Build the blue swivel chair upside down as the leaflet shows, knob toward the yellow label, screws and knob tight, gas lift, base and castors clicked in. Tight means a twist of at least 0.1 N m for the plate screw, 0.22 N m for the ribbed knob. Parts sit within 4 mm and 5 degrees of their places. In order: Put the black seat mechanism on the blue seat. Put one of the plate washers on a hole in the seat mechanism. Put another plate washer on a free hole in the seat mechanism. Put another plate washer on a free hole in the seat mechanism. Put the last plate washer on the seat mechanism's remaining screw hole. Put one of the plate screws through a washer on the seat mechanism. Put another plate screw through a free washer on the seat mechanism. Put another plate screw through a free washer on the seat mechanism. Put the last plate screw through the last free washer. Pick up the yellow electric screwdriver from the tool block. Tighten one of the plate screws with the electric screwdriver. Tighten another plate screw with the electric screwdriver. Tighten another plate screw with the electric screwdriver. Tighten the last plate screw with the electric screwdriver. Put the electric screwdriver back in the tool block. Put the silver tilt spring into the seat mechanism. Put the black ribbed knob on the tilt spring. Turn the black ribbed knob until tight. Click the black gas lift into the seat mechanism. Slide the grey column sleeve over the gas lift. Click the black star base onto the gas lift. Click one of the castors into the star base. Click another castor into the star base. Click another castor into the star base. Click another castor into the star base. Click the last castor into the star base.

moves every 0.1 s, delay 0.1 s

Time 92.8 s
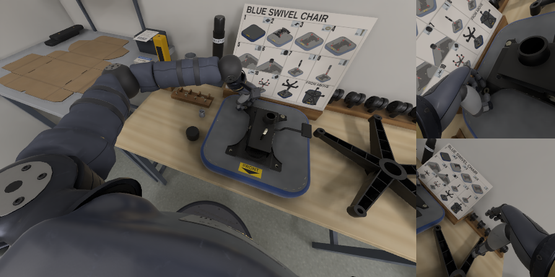C557 R632549304501594535501465594094t515492624i521601625m504601625r487602622l473599605e636551195 L540605356499600500417500445008t517471607i518437608m507457568r490459560l479460554e439561336 E521557

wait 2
L500495500
L500489500
L500482500m500500502r500500502l500500501
L500479500i500501500m500500504l500500502
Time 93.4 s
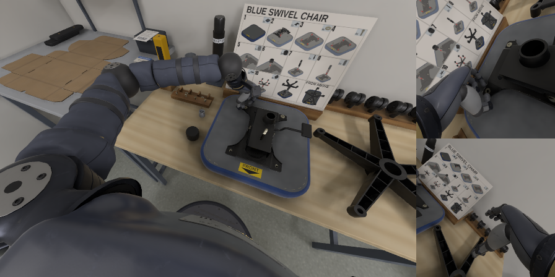C557 R632549304501594535501465594094t515492624i521601625m504601625r487602622l473599605e636551195 L540603356500600500417500445009t517470607i518435608m507457568r490459561l478460555e439560336 E521557

L500482500m499500504r500500502
L500486500m499500503r500500502l500500502
L499493500m500500502r500500502
L500497500r500500502l501500502
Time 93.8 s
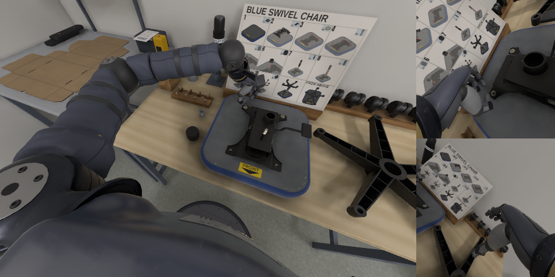C557 R632549304501594535501465594094t515492624i521601625m504601625r487602622l473599605e636551195 L540595356499600500417500445009t517471607i518436608m506457573r490459563l478460557e439557336 E521557

hold
L500500500r500501501
Li500499500l500501501
Lt512494502i500495503m499500505r500501501
Lt535478499i499465510m498489532r500502515l500501506
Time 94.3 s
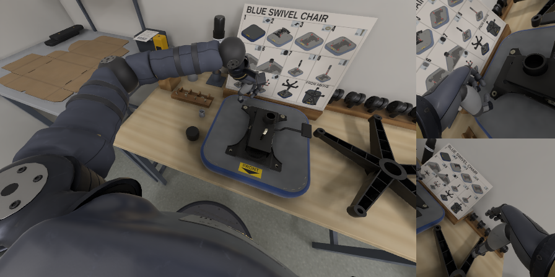C557 R632549304501594535501465594094t515492624i521601625m504601625r487602622l473599605e636551195 L540595356499600500417500445009t517471607i518436608m507457574r490460566l479461559e439557336 E521557

Lt545460489i503442503m497446551r497477547l496492530
Lt534448475i508435486m498402528r493425548l487457543
Lt507447468i508461483m500404493r493396511l478428525
Lt492464476i506484489l484432498
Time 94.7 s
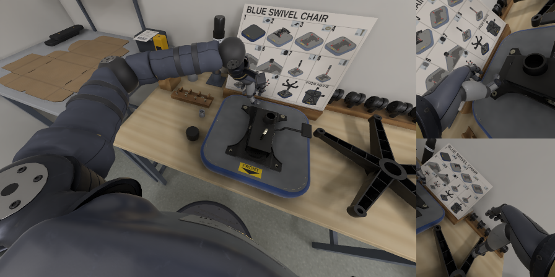C557 R632549304501594535501465594094t515492624i521601625m504601625r487602622l473599605e636551195 L540595356499600500417500445028t565433598i520377612m503403627r487435615l474451593e439557336 E521557

Lt495484485i503494495m501490492r500475487l495467489
Lt499500500i498507508m500509506r500499499l500488492
Lt497515510i491537524m499543519r501522514l502504502
Lt486528515i491569527m500586501r504571510l507538511
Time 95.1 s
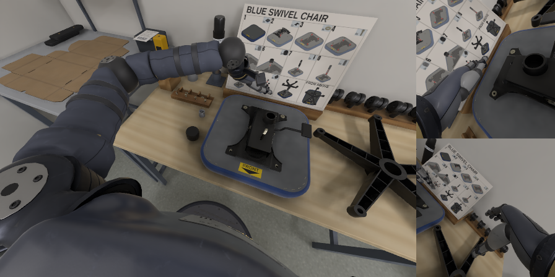C557 R632549304501594535501465594094t515492624i521601625m504601625r487602622l473599605e636551195 L540595356499600500417500445026t563399573i526361602m504355610r483363605l459386593e439557336 E521557

Lt474539509i496577513m502589465r507592475l516571491
Lt468541496i499550501m503556454r506568450l515564465
Li500521497r503525455l519530458
Li499505499l506505478
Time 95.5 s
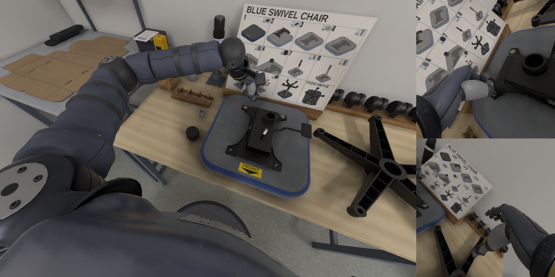C557 R632549304501594535501465594094t515492624i521601625m504601625r487602622l473599605e636551195 L540595356499600500417500445000t536439587i517443627m506454588r489457587l472456585e439557336 E521557

Lt495505498i500503499m500501494r500500494l500500492
L499500500t496503498i501505499m500500495l500500497
L495500503500498500500i501505499
L488499506500495500500
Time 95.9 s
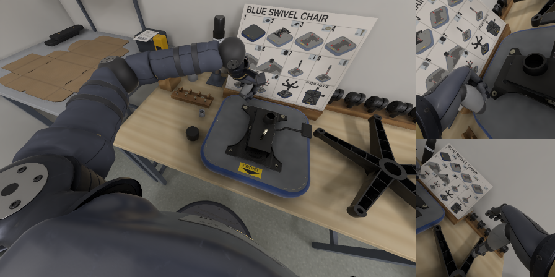C557 R632549304501594535501465594094t515492624i521601625m504601625r487602622l473599605e636551195 L539595356499600500417500445000t523454581i517449625m506457576r490460566l478461561e439557336 E521557

L479499511501492500500t500501500
L472500515502489500500
L465501519503485500500e473498494
L460501522503482500500e472496493
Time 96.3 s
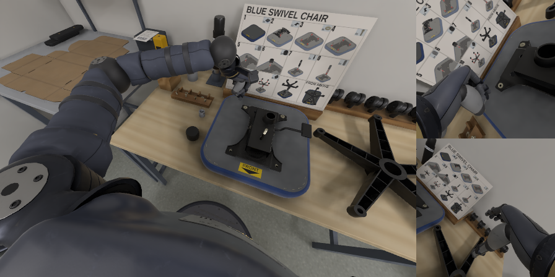C557 R632549304501594535501465594094t515492624i521601625m504601625r487602622l473599605e636551195 L531595361499600502423501436000t521456580i518453624m506457575r490460566l478461560e433557335 E521557

L459502522503481501500
L459502522503481502500
L459501523503481502500
L458502523503482501500
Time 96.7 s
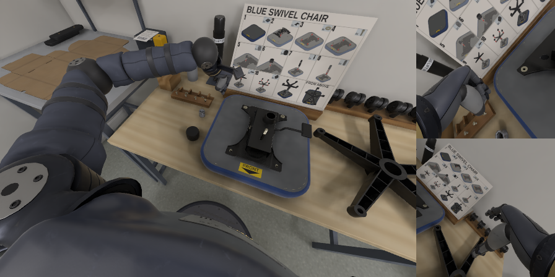C557 R632549304501594535501465594094t515492624i521601625m504601625r487602622l473599605e636551195 L514595370497600506444503417000t521456580i518453624m506457575r490460566l478461560e421556332 E521557

L456503524503482502500e479497491
L455504525502481502500
L455504525502481502500
L455506524502481503500
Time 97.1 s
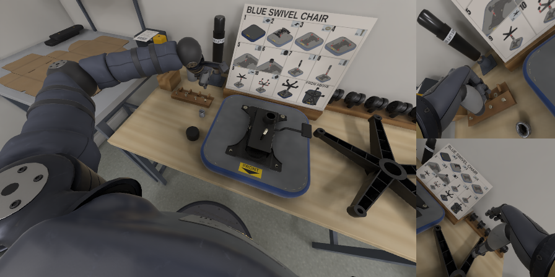C557 R632549304501594535501465594094t515492624i521601625m504601625r487602622l473599605e636551195 L494596381493599509469506405000t521456580i518454624m506457575r490460566l478461560e413556328 E521557

L460509522503482503500
L467512519503483502500
L477514514502486502500
L485515509501490502500e502502501
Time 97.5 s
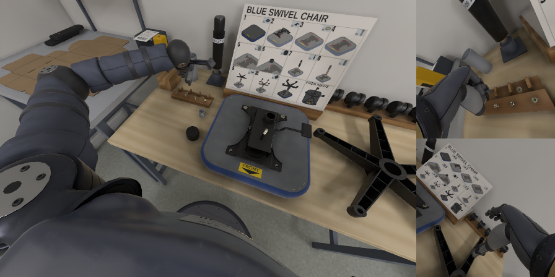C557 R632549304501594535501465594094t515492624i521601625m504601625r487602622l473599605e636551195 L477600390488599509496509400000t521456580i518454624m506457575r490460566l478461560e408557325 E521557

L492512504500494501500
L497508502
L500505500500499501500
hold
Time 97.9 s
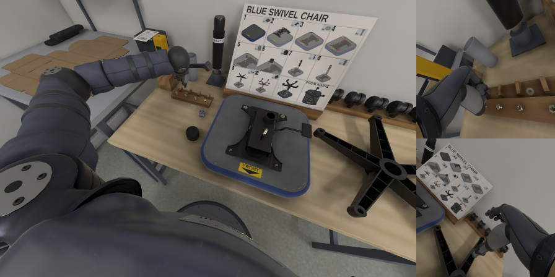C557 R632549304501594535501465594094t515492624i521601625m504601625r487602622l473599605e636551195 L472605393485599508506509401000t521456580i518454624m506457575r490460566l478461560e409558325 E521557

hold
hold
hold
L500505500
L501511499501501499500
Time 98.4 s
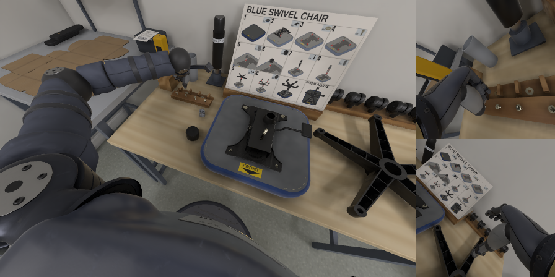C557 R632549304501594535501465594094t515492624i521601625m504601625r487602622l473599605e636551195 L472606393485598508506509401000t521456580i518454624m506457575r490460566l478461560e409558326 E521557

L500515499
L500516500
L500513500
L500508500
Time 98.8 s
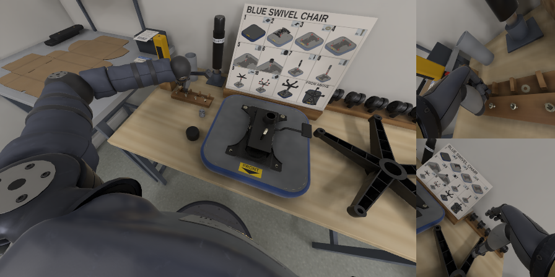C557 R632549304501594535501465594094t515492624i521601625m504601625r487602622l473599605e636551195 L473612392485599509505510401000t521456580i518454624m506457575r490460566l478461560e409561325 E521557

L500503500
hold
Li499498501
hold
Li499497501
hold
L500500501i500498501
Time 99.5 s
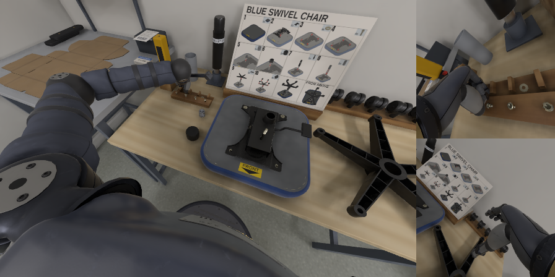C557 R632549304501594535501465594094t515492624i521601625m504601625r487602622l473599605e636551195 L473613393486599510505510401000t521456580i517453624m506457575r490460566l478461560e409562325 E521557

L500500506
L500500510
L501500512i499498501
L501500513
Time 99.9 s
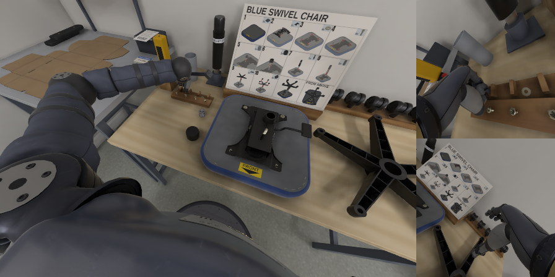C557 R632549304501594535501465594094t515492624i521601625m504601625r487602622l473599605e636551195 L473613395486599509505510401000t521456580i517452625m506457575r490460566l478461560e410562326 E521557

L502500513
L501500511
L500500507
L500499502i500499500
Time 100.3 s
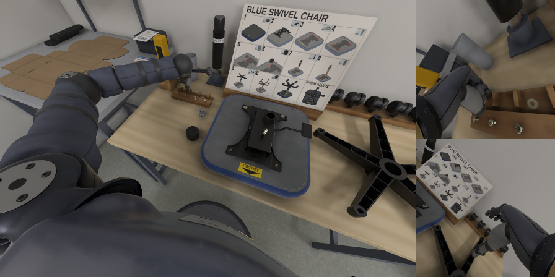C557 R632549304501594535501465594094t515492624i521601625m504601625r487602622l473599605e636551195 L473614400485599509505510401000t521456580i517452625m506457575r490460566l478461560e413562327 E521557

L500494500
L500489498i500499500
L500488493e496492499
L499490488i500498501
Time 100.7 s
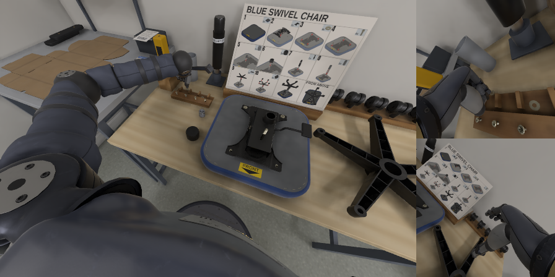C557 R632549304501594535501465594094t515492624i521601625m504601625r487602622l473599605e636551195 L473610400486599509505510401000t521456580i518454624m506457575r490460566l478461560e413561327 E521557

L498490486i500498501
L498490487
L499494492
hold
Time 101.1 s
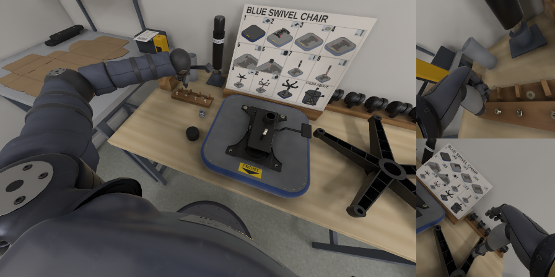C557 R632549304501594535501465594094t515492624i521601625m504601625r487602622l473599605e636550195 L473607394486598510505511401000t521456580i518452625m506457575r490460566l478461560e410559326 E521557

L500500500
hold
hold
L495504506500499501500
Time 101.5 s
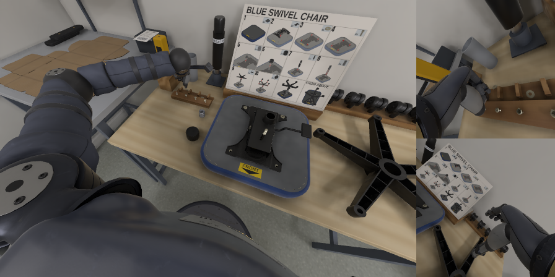C557 R632549304501594535501465594094t515492624i521601625m504601625r487602622l473599605e636550195 L473607394486599509505510401000t521456580i518452625m506457575r490460566l478461560e409559326 E521557

L492509511499499501500
L494515508
L498517503
L500513500
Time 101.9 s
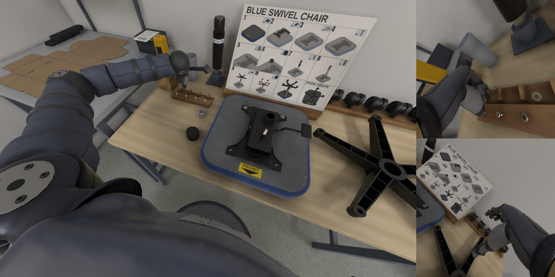C557 R632549304501594535501465594094t515492624i521601625m504601625r487602622l473599605e636550195 L470611397485598508506509401000t521456580i518452625m506457575r490460566l478461560e410560326 E521557

L500508499
L500503500
L501502501
L503502504i499500500
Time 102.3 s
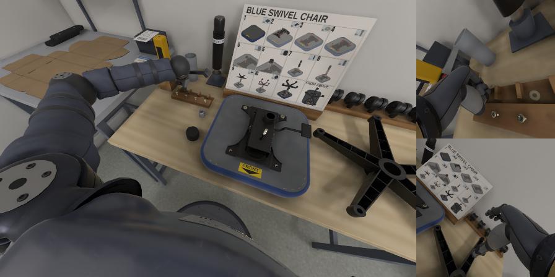C557 R632549304501594535501465594094t515492624i521601625m504601625r487602622l473599605e636550195 L470614397485598509506510401000t521456580i518453624m506457575r490460566l478461560e410562326 E521557

L505502506i499499500
L504501505
L502500502i499497501
L500494500i499498501
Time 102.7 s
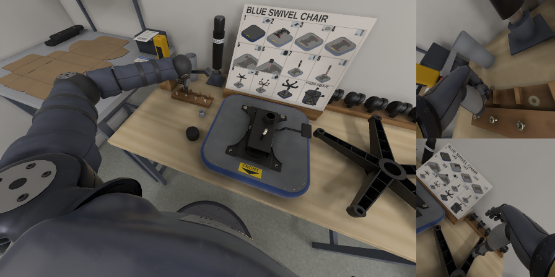C557 R632549304501594535501465594094t515492624i521601625m504601625r487602622l473599605e636550195 L472614399485598508506509401000t521456580i518454624m506457575r490460566l478461560e412562327 E521557

L500487500
L504482503
L509482506e509491506
L507489505
